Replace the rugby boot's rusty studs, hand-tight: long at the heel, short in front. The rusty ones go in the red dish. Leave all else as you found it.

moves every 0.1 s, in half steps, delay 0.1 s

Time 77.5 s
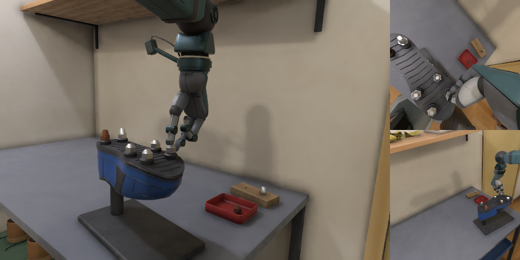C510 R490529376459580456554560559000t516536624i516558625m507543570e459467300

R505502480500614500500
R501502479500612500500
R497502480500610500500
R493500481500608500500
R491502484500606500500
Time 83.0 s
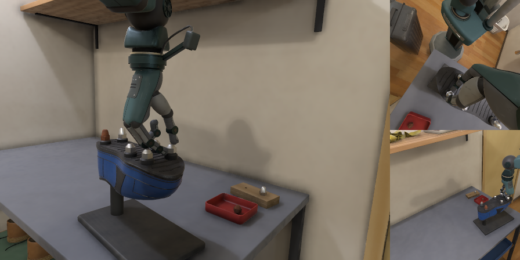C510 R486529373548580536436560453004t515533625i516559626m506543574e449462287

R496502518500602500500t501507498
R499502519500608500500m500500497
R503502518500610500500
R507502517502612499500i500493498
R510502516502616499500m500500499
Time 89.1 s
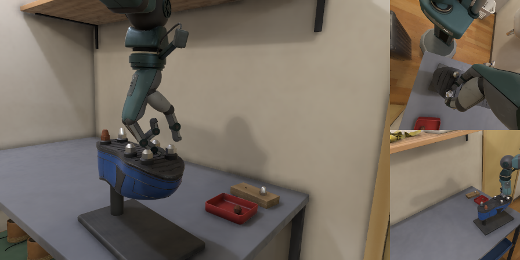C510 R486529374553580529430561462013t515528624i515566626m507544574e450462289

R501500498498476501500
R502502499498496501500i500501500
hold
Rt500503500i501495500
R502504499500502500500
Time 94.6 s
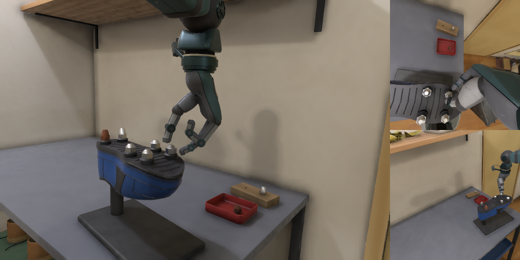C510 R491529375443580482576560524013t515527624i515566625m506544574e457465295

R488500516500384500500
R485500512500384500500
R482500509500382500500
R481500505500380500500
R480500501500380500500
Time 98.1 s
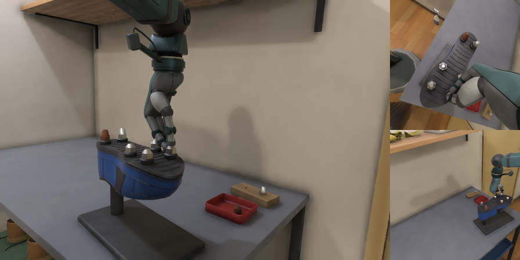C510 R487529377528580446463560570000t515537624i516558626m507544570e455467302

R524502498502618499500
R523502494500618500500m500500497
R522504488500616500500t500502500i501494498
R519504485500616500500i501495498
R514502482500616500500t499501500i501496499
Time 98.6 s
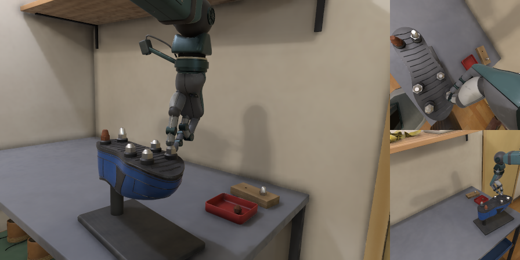C510 R490530377468580449543560568000t517536624i516557626m507544566e458467302

R511502478500616500500i500497499m500500501
R507502480500606500500t498501499m500500502
R502502485500568500500
hold
Rt500505499i501494498
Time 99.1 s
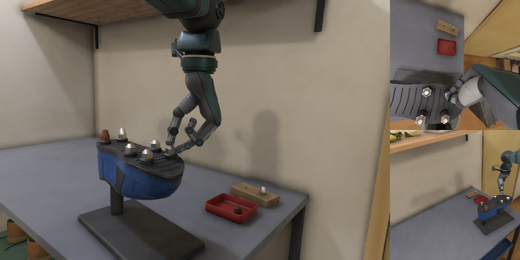C510 R491530375441580489579560516000t516535624i516557625m507544568e457465295

Rt500505499
Rt500504499i501496499
Rt500501500i500499500
Rt500498500i499501500
R497500497t500496500i499503500
R497500497502494499500t500494500i499505500
R494500500516460490500t499490500i499510499m500500502
R490498503529424476500t499494500i499510499m500499503
R486496502534404466500i500505500m500499504
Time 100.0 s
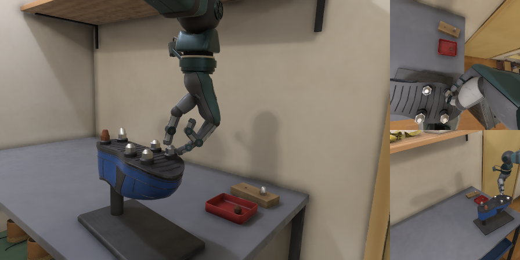C510 R490530375448584484577554534012t515528624i515565625m507544569e454463290

R485498500532402458500
R483502498530402451500i500498501m500500502
R482502496528404443500m500501502
R484504494525408437500
R484506494520418437500
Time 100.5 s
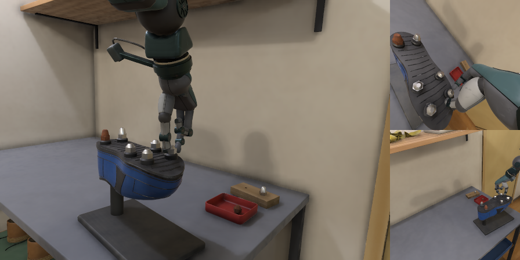C510 R489530375498599484536516592015t515526624i515568626m507543573e446460276

R489504497513450457500
hold
hold
R501500502500500500500
hold
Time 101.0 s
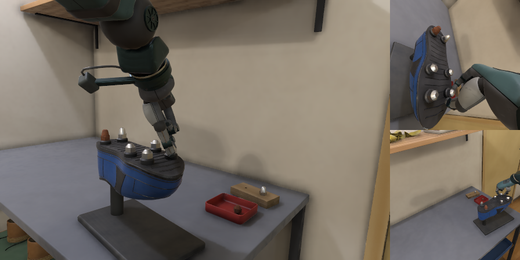C510 R488531374531595500501500600015t515526624i515567626m507544574e442460266

hold
R500502500t500504501i500493500
Rt500509501
Rt500504500i500493499
Rt500506500i500498499
Rt501506498i502490497
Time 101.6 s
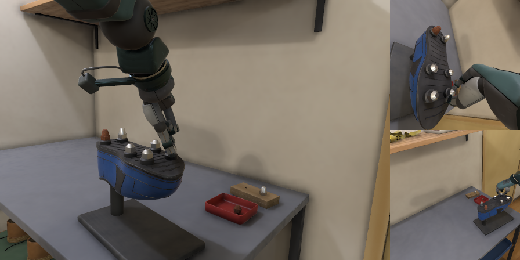C510 R488531375531595500501500600007t515532625i515563626m507544574e442460266

R499500498501502502500t501515495i503481494m500500497
R502500499502518514500t503523490i505472489
R504500501501534527500t503524490i505472488m500500497
R506498500504542532500m500500497
R506498498506544531500t504523491i504474489m500500497
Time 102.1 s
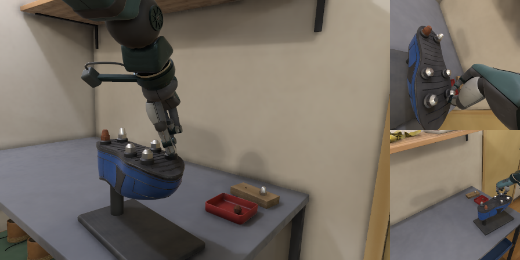C510 R488531375519598497516500599004t513533624i516560626m507544571e442460268

R507500496508544529500t506522492i504476490m500500497
R507500494510544528500t507520493i502478491m500500497
R505500495514544527500t507519493i502480492m500500497
R506500492515544527500t508517494i503481493m500500497
R506500492517544526500t509516495i503482494m500500497
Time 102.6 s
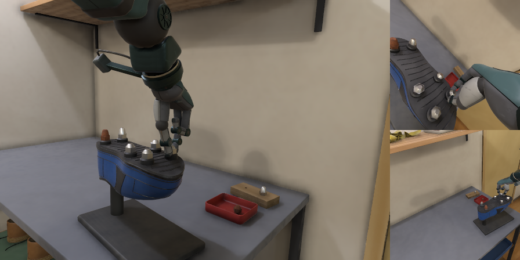C510 R488531375493600505552500585004t511533624i515560626m507544566e443460268

R506502490521544525500i503483494
R505502488525544524500m500501498
R505502488525542524500t510515496i502483494
R504502493517528516500t511514496
R503502495
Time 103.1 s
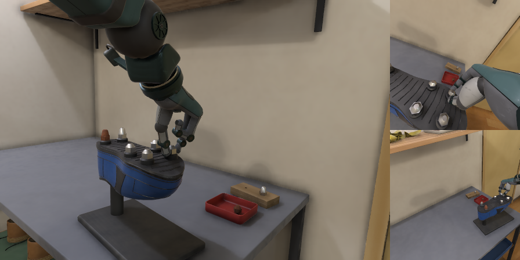C510 R489531374478593529580500560005t511534624i515562626m507545563e440460264

hold
hold
R499502498515516508500
R499504496530532519500
R498504492543538522500
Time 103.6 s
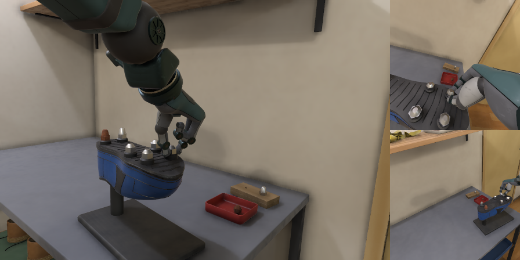C510 R489532374477589538585499552004t512534624i515561626m507545562e439460262

R498506494545536521500
R497504497533524514500t512514495
R498502501514510507500
Rt512514496i503481493
Rt513515495i504479492
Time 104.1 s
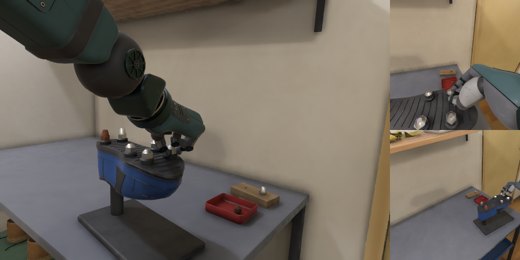C510 R489532373477573564594500534002t511536623i516561626m507545562e436461256

Rt510512496i503483494
Rt503504499i500494498
Rt500499500i499501500
Rt500497500i499503500
R501500504t502495500i500504499
Rt504491501i500506499m500499505
Rt505491502i500504500m500499504
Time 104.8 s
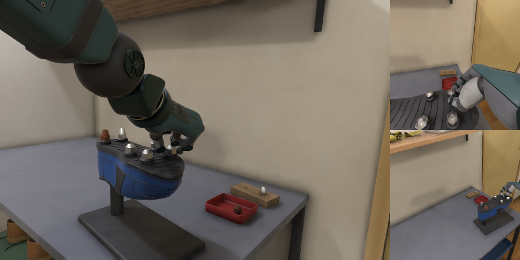C510 R488532374477573564594500534009t510531623i515566626m507545563e436461256

Rt504495501i500501500m499499508
Rt502499501m499499507
Rm500500502
R500498500497496495500m500500502
R499494504478474473500m500500502
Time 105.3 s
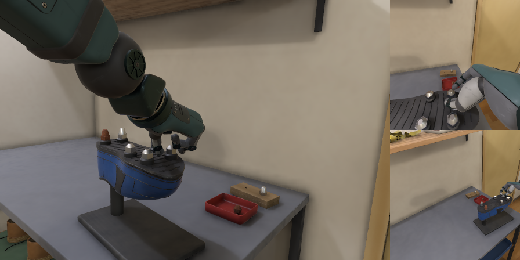C510 R489532374477573564594500534016t515525624i515568625m506543571e436461256

R496492509459448449500
R495494512450432437500m500501502
R494496510449426435500
R492496508451422434500
R490498509452418436500
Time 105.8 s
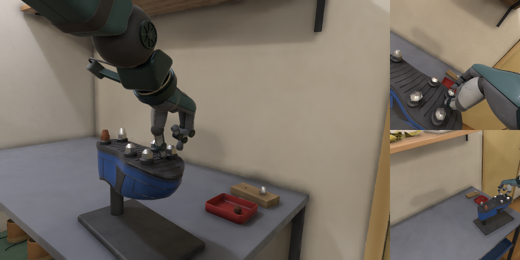C510 R489531374501598520552483584016t515526625i515568625m506544574e439460262

R488500507454414438500
R489502507458418443500
R493500504474446464500
R496500501
hold
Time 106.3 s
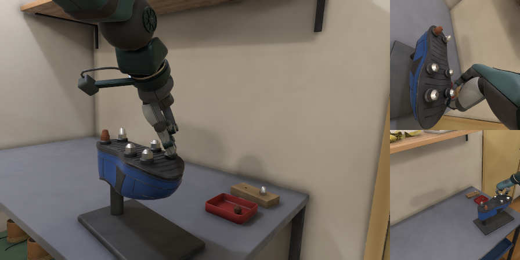C510 R488531375534594501497500600016t515526625i515568625m506544574e442460266

hold
R500498500
R500498500502506506500
R504498501504538530500
R509500502507566550500
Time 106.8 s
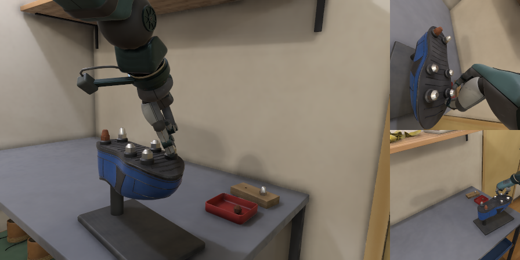C510 R488531374531595500501499600016t515526625i515568625m506544574e442460266

R509500502506552538500
R504500499502522516500
hold
hold
R502502499499498498500t500506500i500495500
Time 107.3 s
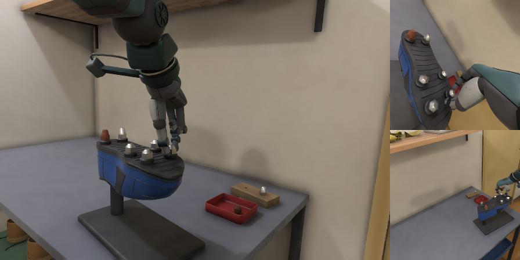C510 R488531375508600497531500595016t515526625i515568625m506544574e443460269

hold
R500502500t500505500i500495500
Rt500505500i500494500
Rt501504499i501495499
R500500500501502502500t502519493i504480492m500500498
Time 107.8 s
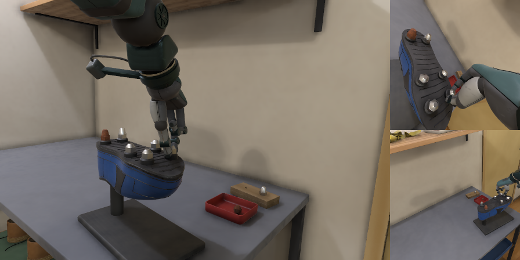C510 R488531375509600497530500595006t515532625i515563626m506544574e443460269

R501500498505516509500t504532485i506468484m500500497
R503500497507530519500t503530486i505470485m500500497
R503498497511536524500t504529486m500500497
R505498497513538524500t505529486i505470485m500500497
R505500495514538523500t506528487i504471486m500500497
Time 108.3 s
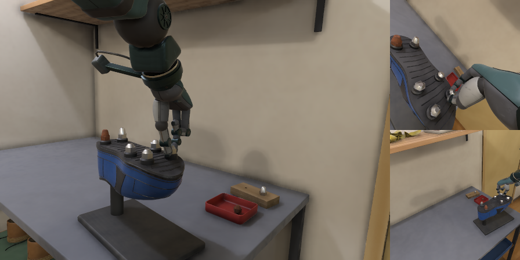C510 R488532375496600503549500587003t513535623i517561625m506544570e443460268

R505500495516540523500i504472487m500500497
R506500492518540522500t509526488i504473487m500500497
R506500492522540521500t510525490i503474488m500500497
R504500491525538522500t511524490i503475488m500500497
R504502491526536520500t512524490
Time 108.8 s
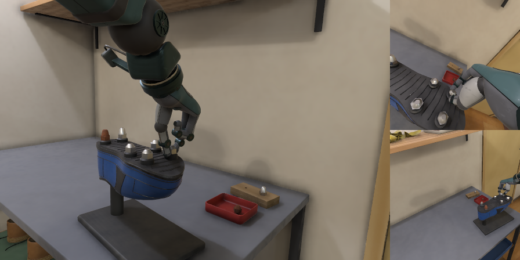C510 R488532374480595524576500565002t509536623i518561625m507544565e441460265

R504502493518524514500t514523490m500501498
hold
Rt517524490i503473487
R505500495t518526489i504472486
R505500495502504501500
R504502493514516507500t518526488i503470485
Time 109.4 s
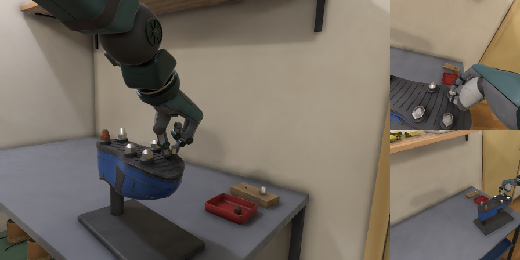C510 R488532374477590536584500554002t507537622i518561625m507545563e439460262

R506502490524526514500t519527488
R506502490520520511500t520527488
Rt522526488i504470485
Rt523525489i504471486
hold
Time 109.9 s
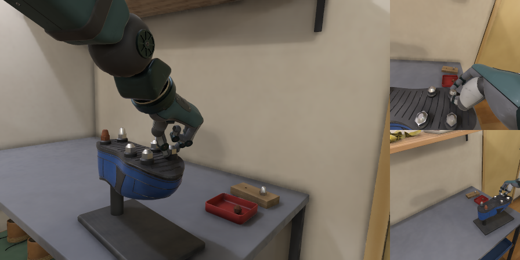C510 R488532374476584549590500544001t506538621i517562626m507545563e438460259

R507502494504506501500t523523490i504472487
R503502497519514507500t508523490
R498502501530520511500t505526488i506471486
R498502501523516510500
hold
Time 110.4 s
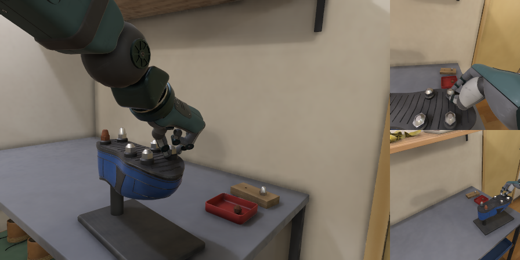C510 R489532373477577560593500537000t509539621i515561625m507545563e436461257

Ri506470485
hold
R501500502t507518493i504476490
Rt502506498i501492498
R499498504t499499500i497501500
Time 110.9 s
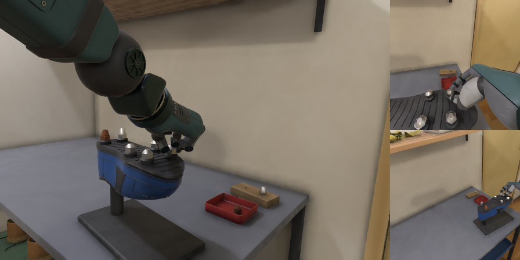C510 R489532373477574564594501533000t510539622i523561626m507545563e436461256

R498496507t498497500i493503500
R499498504498494494500t500495500i498505499
R498496507482474472500t505490502i498505499m500499505
R496494509468452449500t508489503i499503500m500499506
R496494509460438436500t507491502m500500506
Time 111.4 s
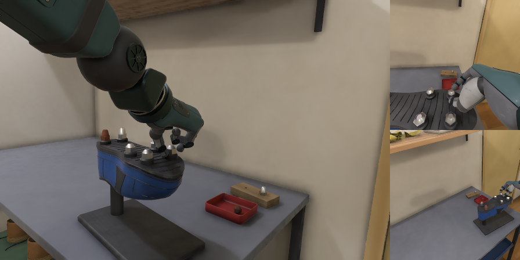C510 R488531374480581555589492545011t510531623i515568625m507544565e436461256

R494496508460434434500t504497501m500501504
R492498508460432434500i500499500m500501503
R489498507460430434500
R489498505462428434500m500500502
R489500505464426435500
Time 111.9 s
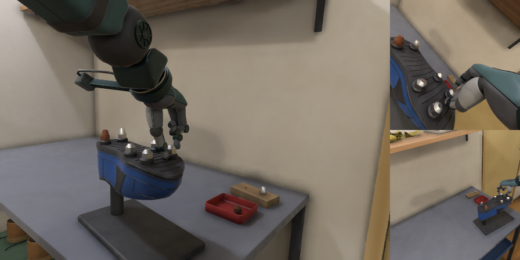C510 R488531374514597518535478591016t515526624i515568625m507545571e439460260

R488504503464426435500
R490504501467430440500m500500501
R492502500479454462500
R496500501492482486500m500499501
hold
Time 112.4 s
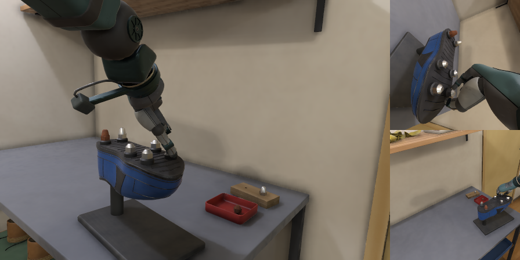C510 R488531374551585512477500597016t515526624i515568625m507545573e440460261

Rm499499501
hold
R500498500m500500501
R502496499502506506500
R505496503501528527500
R509498504501552549500
R512498505501566560500
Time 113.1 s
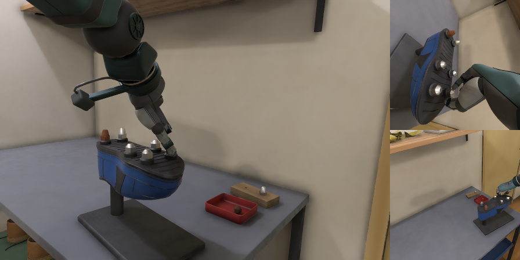C510 R488531374545589509485498599015t515526624i515568625m506544574e440460263

R511498503502566555500
R507498502501544535500
R504500501
hold
R501500498500500500500
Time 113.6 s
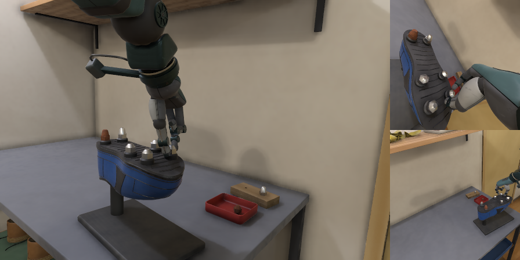C510 R488531375510599497528500596015t515526624i515568625m506544574e443460269

hold
Rt500505500i500496500
R500502500t500509500
Rt500504500i500495500
R500502500t500503500i500495500
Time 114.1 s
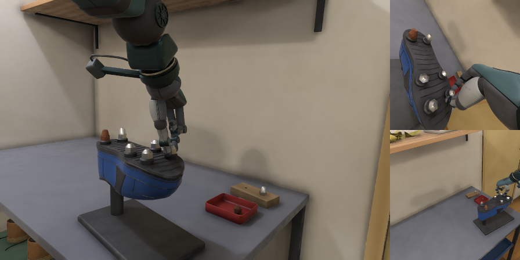C510 R488531375510599497528500596008t515531624i515564625m506544574e443460269

Rt500498500i500495500
Rt500509497i501491497m500500499
R502502499501502502500t503527489i505475488m500500497
R501500498503516512500t505540479i508463477
R503500497508532521500t505539479i508463478m500500497
